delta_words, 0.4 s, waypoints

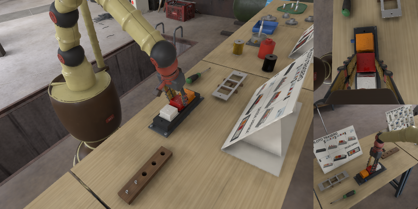R 46 550 671, 18 93 33, 77 8 -63, 52. Base. Camera 628, -5 65 76, 100 8 0

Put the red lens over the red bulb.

R left 5 down 8 near 2 tipaway 1 tipright 6 close 10 B500500500
